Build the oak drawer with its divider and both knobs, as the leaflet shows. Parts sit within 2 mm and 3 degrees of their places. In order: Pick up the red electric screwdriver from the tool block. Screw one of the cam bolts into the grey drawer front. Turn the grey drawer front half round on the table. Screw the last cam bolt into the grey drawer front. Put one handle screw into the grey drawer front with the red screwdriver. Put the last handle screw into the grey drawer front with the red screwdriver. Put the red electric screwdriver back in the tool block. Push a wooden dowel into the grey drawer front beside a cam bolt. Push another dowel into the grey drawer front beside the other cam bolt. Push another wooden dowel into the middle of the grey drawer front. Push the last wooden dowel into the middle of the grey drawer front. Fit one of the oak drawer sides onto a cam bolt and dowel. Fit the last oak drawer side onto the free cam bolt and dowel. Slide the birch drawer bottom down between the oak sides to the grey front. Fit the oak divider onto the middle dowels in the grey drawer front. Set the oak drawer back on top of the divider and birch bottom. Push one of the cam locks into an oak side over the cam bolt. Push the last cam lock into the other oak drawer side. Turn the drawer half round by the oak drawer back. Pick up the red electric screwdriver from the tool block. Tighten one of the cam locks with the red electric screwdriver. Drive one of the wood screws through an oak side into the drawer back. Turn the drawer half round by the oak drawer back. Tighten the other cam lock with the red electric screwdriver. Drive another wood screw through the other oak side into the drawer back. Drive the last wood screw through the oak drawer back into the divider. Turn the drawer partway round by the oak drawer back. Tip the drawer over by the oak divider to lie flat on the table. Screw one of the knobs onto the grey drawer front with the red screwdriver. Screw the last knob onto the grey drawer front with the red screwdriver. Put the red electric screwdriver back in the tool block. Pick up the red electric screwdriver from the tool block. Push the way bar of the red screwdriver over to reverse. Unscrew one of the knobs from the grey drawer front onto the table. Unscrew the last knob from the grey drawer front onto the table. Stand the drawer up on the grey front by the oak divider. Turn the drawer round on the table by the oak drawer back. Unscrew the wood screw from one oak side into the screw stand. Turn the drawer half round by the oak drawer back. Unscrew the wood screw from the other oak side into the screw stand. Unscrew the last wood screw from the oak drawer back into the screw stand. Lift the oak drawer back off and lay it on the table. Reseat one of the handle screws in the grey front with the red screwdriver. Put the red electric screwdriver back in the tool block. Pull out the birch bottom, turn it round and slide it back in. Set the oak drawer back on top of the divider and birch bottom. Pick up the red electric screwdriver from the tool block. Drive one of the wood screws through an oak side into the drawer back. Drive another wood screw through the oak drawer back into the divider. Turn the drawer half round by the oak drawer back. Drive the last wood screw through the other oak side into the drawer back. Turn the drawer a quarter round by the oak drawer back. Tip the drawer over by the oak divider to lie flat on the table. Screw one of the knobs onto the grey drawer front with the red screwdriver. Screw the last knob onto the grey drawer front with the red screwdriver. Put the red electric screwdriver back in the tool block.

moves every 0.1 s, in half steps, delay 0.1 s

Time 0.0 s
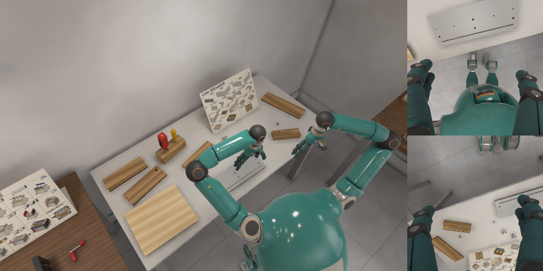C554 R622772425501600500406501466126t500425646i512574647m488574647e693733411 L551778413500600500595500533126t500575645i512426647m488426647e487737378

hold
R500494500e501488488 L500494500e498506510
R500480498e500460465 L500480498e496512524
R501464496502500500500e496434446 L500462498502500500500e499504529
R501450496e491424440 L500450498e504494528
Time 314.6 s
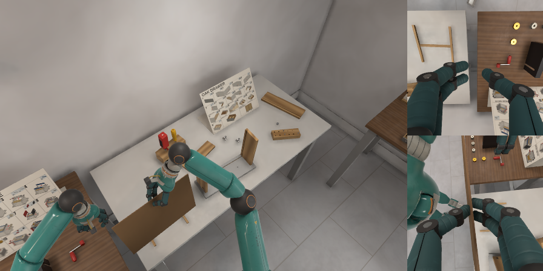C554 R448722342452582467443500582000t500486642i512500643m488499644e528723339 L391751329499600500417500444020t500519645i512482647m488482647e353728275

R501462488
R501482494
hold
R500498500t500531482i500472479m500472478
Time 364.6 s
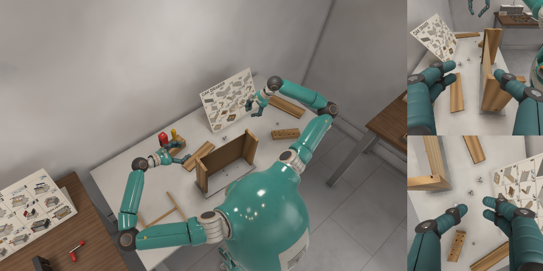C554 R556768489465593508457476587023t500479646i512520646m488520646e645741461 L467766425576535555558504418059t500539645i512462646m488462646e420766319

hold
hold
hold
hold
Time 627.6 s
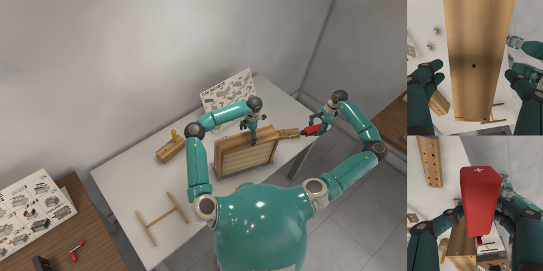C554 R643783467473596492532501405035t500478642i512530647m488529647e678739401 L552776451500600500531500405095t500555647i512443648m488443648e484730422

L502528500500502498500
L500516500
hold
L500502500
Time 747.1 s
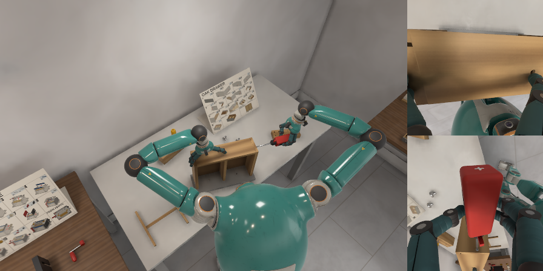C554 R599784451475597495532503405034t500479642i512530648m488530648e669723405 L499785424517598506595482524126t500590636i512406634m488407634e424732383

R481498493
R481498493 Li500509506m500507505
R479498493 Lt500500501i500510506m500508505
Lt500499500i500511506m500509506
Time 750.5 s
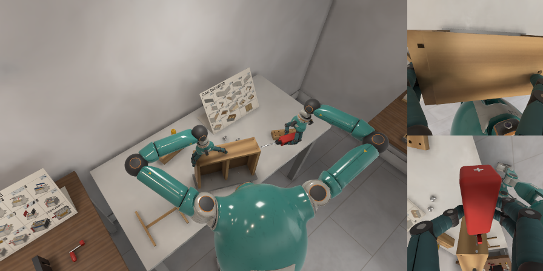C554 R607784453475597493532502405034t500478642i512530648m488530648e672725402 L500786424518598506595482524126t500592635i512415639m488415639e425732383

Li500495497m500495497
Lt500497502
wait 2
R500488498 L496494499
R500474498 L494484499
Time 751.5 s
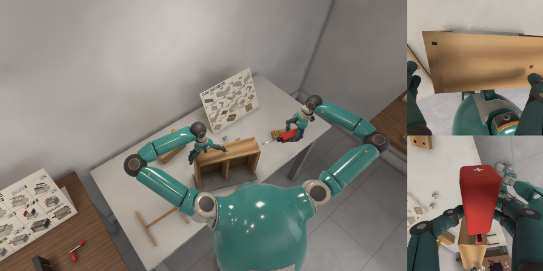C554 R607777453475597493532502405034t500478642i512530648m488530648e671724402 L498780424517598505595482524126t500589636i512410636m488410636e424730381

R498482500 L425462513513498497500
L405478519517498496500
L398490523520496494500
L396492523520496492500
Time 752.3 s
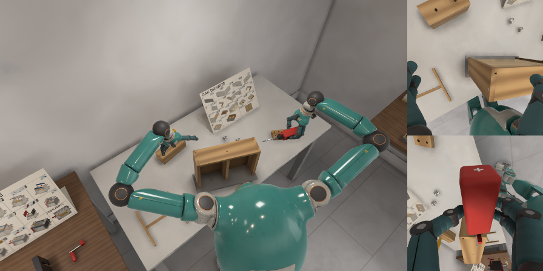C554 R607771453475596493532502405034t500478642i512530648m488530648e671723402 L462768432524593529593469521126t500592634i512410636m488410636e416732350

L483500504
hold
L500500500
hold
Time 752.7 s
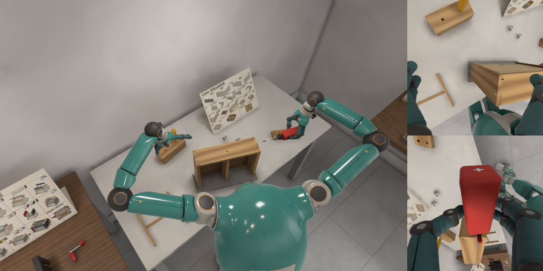C554 R607771453475596493532502405034t500478642i512530648m488530648e671723402 L456767434525591533592467521126t500592634i512410636m488410636e416732346

B499500500
B491502500
B477505500
B462507499
B451509499
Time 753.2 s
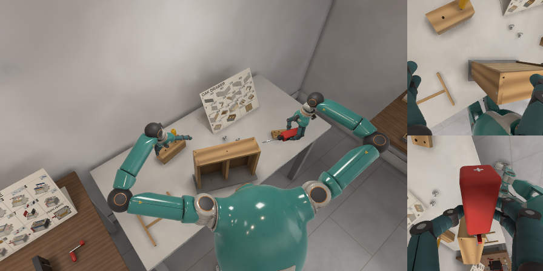C554 R606772450475596492532501405034t500478642i512530648m488530648e670723398 L456768431524592532592468521126t500592634i512410636m488410636e415732342

B446511499
B448511499
B456509499
B470506500
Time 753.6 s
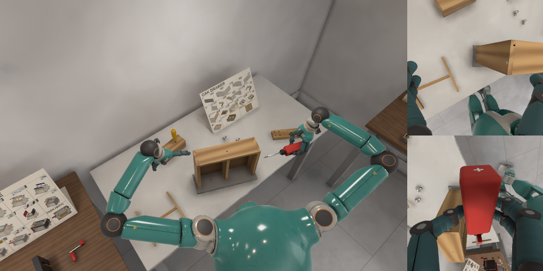C554 R605771429475596493532502405034t500478642i512530648m488530648e669723375 L455767410525591533592468521126t500592634i512410636m488410636e414732321

B486503500
hold
hold
Rt500538478m500460483 L499502504500500500500
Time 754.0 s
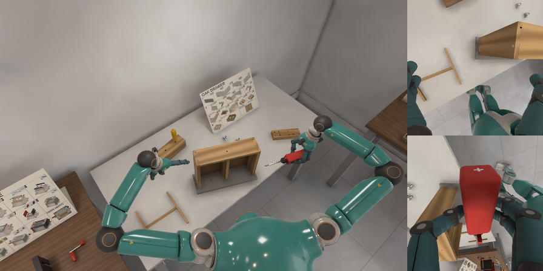C554 R605771417475597493531502405034t500478642i512530648m488530648e668723366 L454767398525591533592468521126t500592634i512410636m488410636e413732312

hold
hold
L500500500
hold
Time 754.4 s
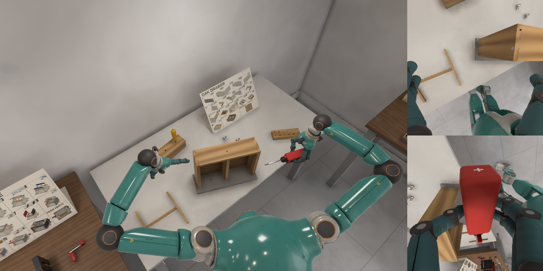C554 R605771418475597493532502405034t500478642i512530648m488530648e668723367 L454767399525591533592468521126t500592634i512410636m488410636e413732312

hold
hold
R506500510504496501500
R513504524512490501500
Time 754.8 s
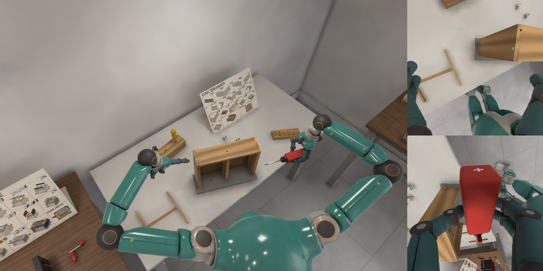C554 R605771418475597493532501405034t500478642i512530648m488530648e668723367 L454767400525591533592468521126t500592634i512410636m488410636e413732312

R524512549525478500500
R533518567535470500500
R541522577542466497500
R543522580544466496500
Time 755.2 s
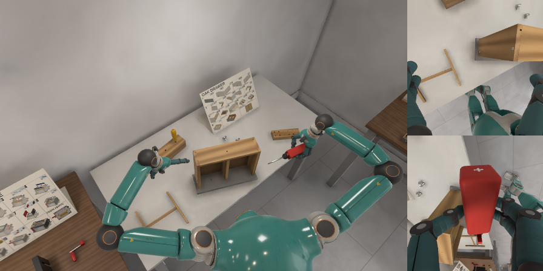C554 R609774428475597506545517412034t500478642i512530648m488530648e669725367 L454767400525591533592468521126t500592634i512410636m488410636e413732312

R542522582549464493500
R542522582550466489500
R541522579550470487500
R539522577551472485500
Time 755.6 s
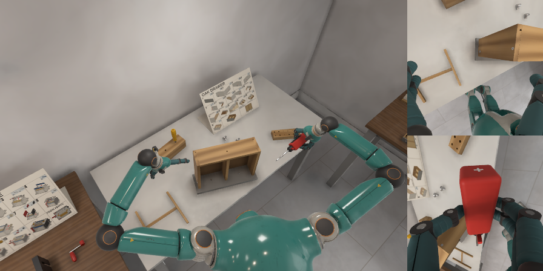C554 R617778444475593528564538433034t500478642i512530648m488530648e672729365 L454767400525591533592468521126t500592634i512410636m488410636e413732312

R538522577550472481500e508510492
R539522577551474477500
R538520577551476477500
R538522577549480475500
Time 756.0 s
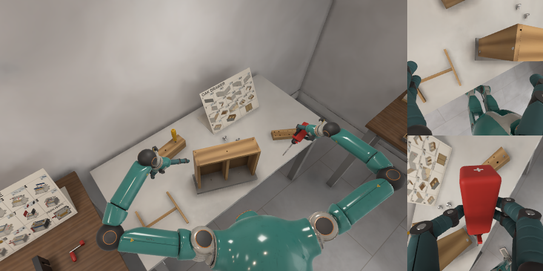C554 R627784464478578559583547469034t500478642i512530648m488530648e674732364 L454768400525591533592468521126t500592634i512410636m488410636e413732312

R539524581550480471500
R540524583549482468500
R537526579545484467500t500539477i500460483
R534524576541486466500
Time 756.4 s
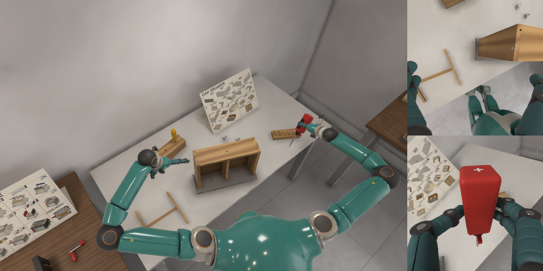C554 R635788480482560578593536494034t500478642i512530648m488530648e673736368 L454767400525591533592468521126t500592634i512410636m488410636e413732312

R534524576537488465500
R535524578535488465500
R529520560527492471500
R522512538519496482500
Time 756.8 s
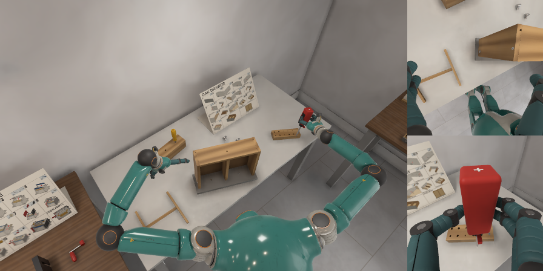C554 R644794499486537592599506512034t500478642i512530648m488530648e670750377 L454767400525591533592468521126t500592634i512410636m488410636e413732312

R510502517510500492500
R503500505
hold
hold
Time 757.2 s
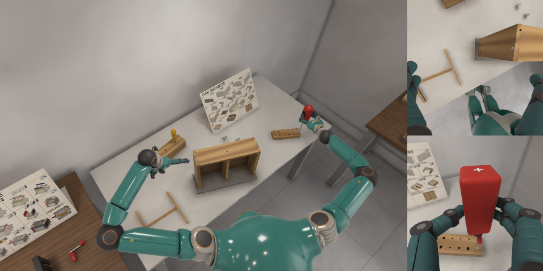C554 R647796504488531594599496514034t500478642i512530648m488530648e669758379 L454767400525591533592468521126t500592634i512410636m488410636e413732312

R500506500
R500514500
R500518500
R500516500
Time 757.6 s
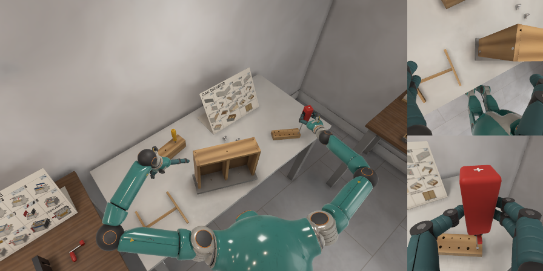C554 R647797505488531594599497514034t500478642i512530648m488530648e669759379 L454767400525591533592468521126t500592634i512410636m488410636e413732312

hold
R500502498
R500498498502500499500
hold
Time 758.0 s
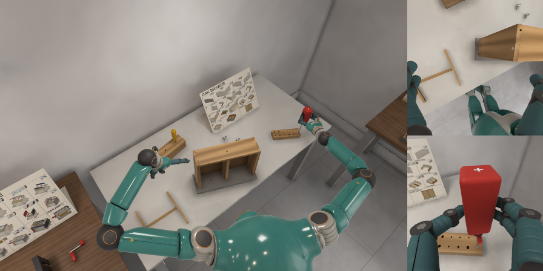C554 R647799505488530594599497514034t500478642i512530648m488530648e669762379 L454767400525591533592468521126t500592634i512410636m488410636e413732312

R500498500500500500500
R500496500
hold
hold
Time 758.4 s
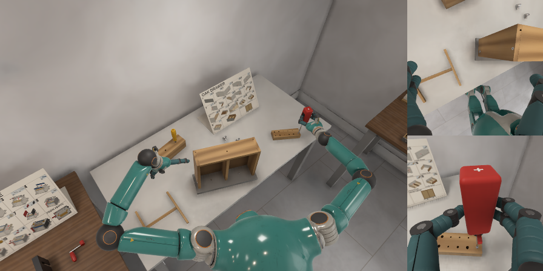C554 R647799505488530595599496514034t500478642i512530648m488530648e669763379 L454767400525591533592468521126t500592634i512410636m488410636e413732312

R499500498
R499502498e501512496
hold
hold
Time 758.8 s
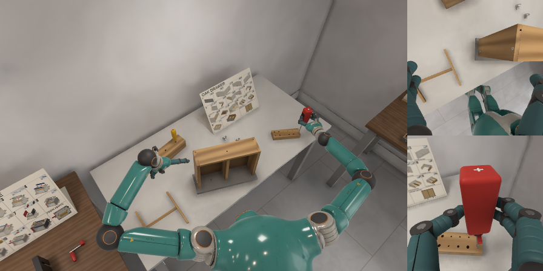C554 R647800504488530595599496514034t500478642i512530648m488530648e669764378 L454767400525591533592468521126t500592634i512410636m488410636e413732312

hold
hold
hold
R500502500
R500506500
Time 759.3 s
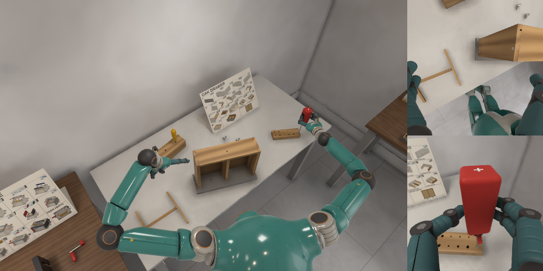C554 R647800504488530595599496514034t500478642i512530648m488530648e669764378 L454768400525591533592468521126t500592634i512410636m488410636e413731312

R498510500
R499508498
R500510498
R500512500
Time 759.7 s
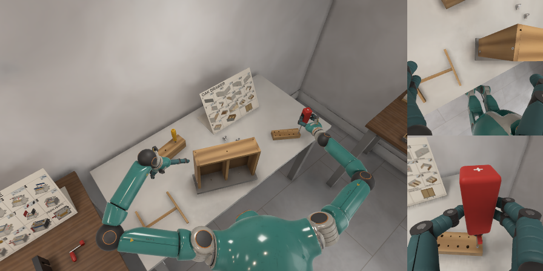C554 R647801504488530595599496514034t500478642i512530648m488530648e669766378 L454767399525591533592468521126t500592634i512410636m488410636e413731312

R500512500
hold
hold
hold
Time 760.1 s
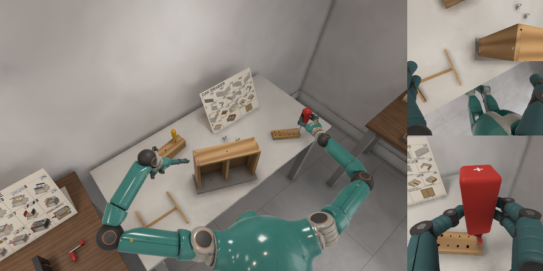C554 R647802504488530595599496514034t500478642i512530648m488530648e669767378 L454768399525591533592468521126t500592634i512410636m488410636e413731312

R500502500
R502492500
R502474500
R500454500e505474497
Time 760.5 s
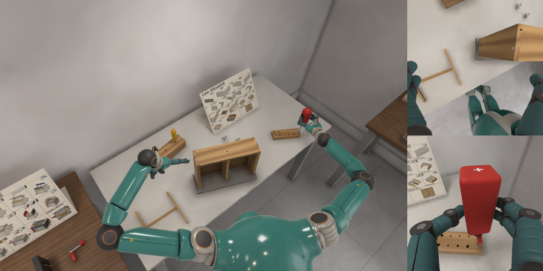C554 R647801504488530595599496514034t500478642i512530648m488530648e669766378 L454768399525591533592468521126t500592634i512410636m488410636e413731312

R500442500e505470497
R500446500e504472499
R500460502e502478499
R500476500e500484500
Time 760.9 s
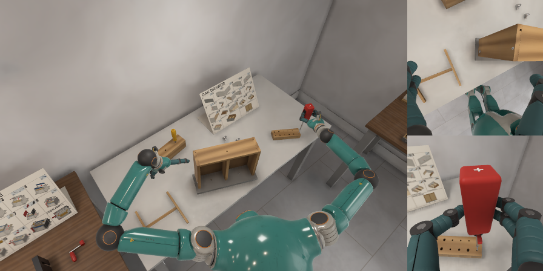C554 R647791504488530595599496514034t500478642i512530648m488530648e670760378 L454767399525591533592468521126t500592634i512410636m488410636e413732312

R500486500t500539476
hold
hold
hold
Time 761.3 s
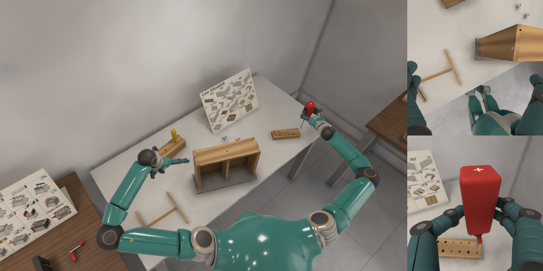C554 R647788504488530595599496514034t500478642i512530648m488530648e670757378 L454767400525591533592468521126t500592634i512410636m488410636e413731312

R489488493500498500500
R477472486500494500500
R459448474500490500500
R445432464500486500500
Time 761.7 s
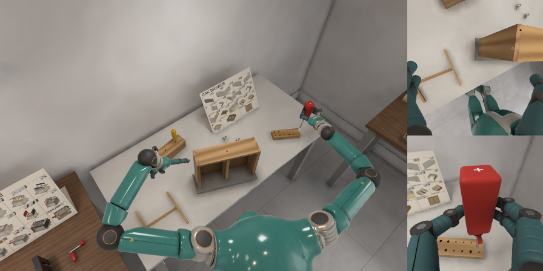C554 R645786503486530594599496516034t500478642i512530648m488530648e671756377 L454767400525591533592468521126t500592634i512410636m488410636e413732312

R433420460500484500500
R430418457500484500500
R428420456500482500500
R428422458500482500500
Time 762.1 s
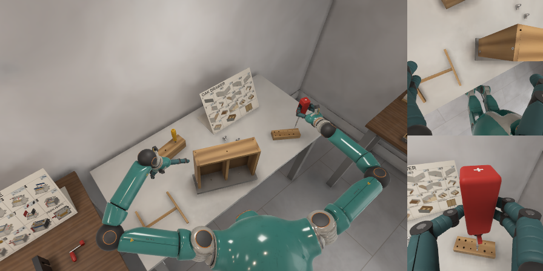C554 R631770495476530592596496526034t500478642i512530648m488530648e673745372 L454767400525591533592468521126t500592634i512410636m488410636e413732312

R430424459500482500500
R426424456500482500500
R423426453500480500500
R421428453502480500500
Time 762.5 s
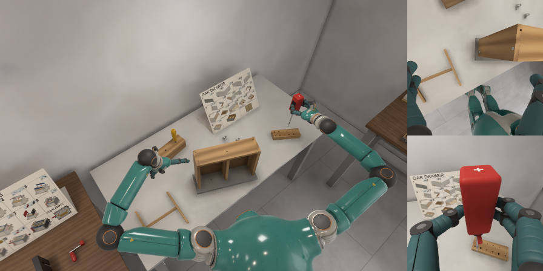C554 R615754486464531588592496539034t500478642i512530648m488530648e673738369 L454767400525591533592468521126t500592634i512410636m488410636e413732312

R419430452502480500500
R417434450500480500500
R413438449500478500500e486476505
R411446448500478500500
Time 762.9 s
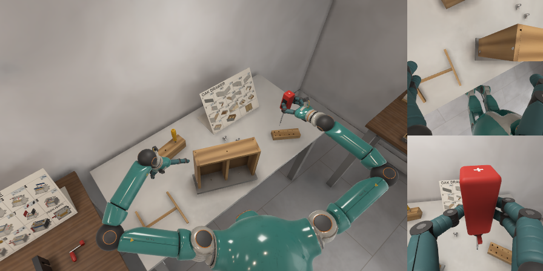C554 R598739475451530582585496552034t500478642i512530648m488530648e671734370 L454767400525591533592468521126t500592634i512410636m488410636e413732312

R410452446500478500500
R410456446500478500500
R408466446500476502500
R406474445500476502500
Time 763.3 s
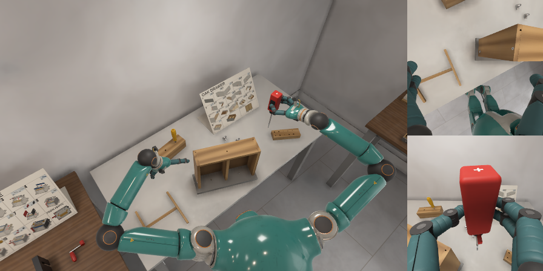C554 R578729464439531573576496565034t500478642i512530648m488530648e667730373 L454767400525591533592468521126t500592634i512410636m488410636e413732312

R406482445500476500500
R403486442502476500500e467484527
R405494443502478500500
R408500444500478500500
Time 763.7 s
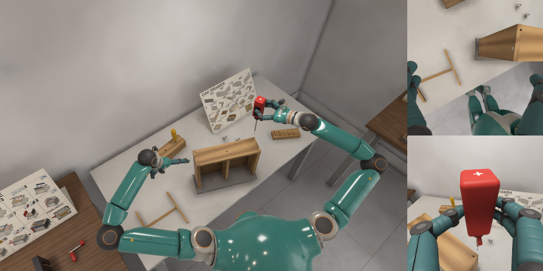C554 R557725452427530561563496578034t500478642i512530648m488530648e661727379 L454767400525591533592468521126t500592634i512410636m488410636e413732313

R408508446500476500500
R406510445500476502500
R408512446500478502500e453496534
R415514449500480500500e456494529
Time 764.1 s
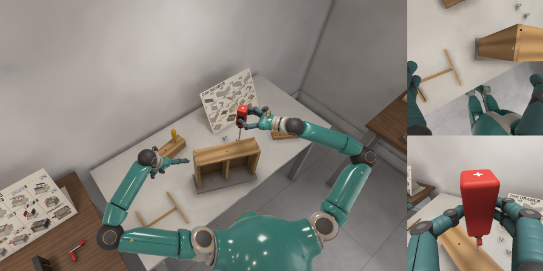C554 R536726439417530547549497587034t500478642i512530648m488530648e652726386 L454768400525591533592468521126t500592634i512410636m488410636e413732313

R437510461500484500500e462494522
R462508477500490500500
R484502490
hold
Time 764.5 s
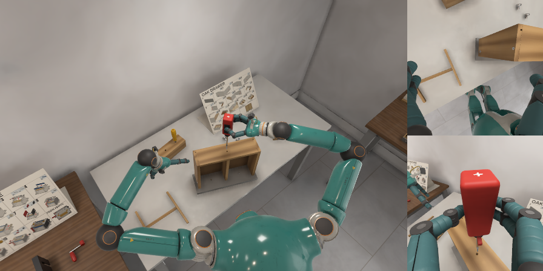C554 R522729431412530538538497592034t500478642i512530648m488530648e644725391 L454768400525591533592468521126t500592634i512410636m488410636e413732313

R500498498
Rt500539475i500461484m500461484
R502500500
R506504499
R509508498
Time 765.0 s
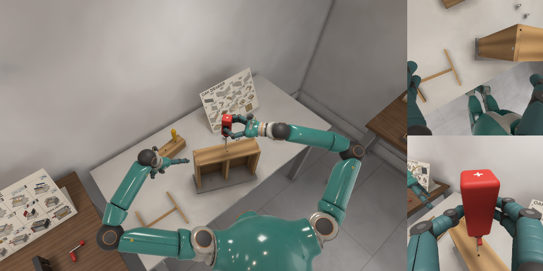C554 R522729431412530537538497592034t500479642i512530648m488530648e644725392 L454767400525591533592468521126t500592634i512410636m488410636e413732312

R511508498
R511508498
hold
R502502499500498500500
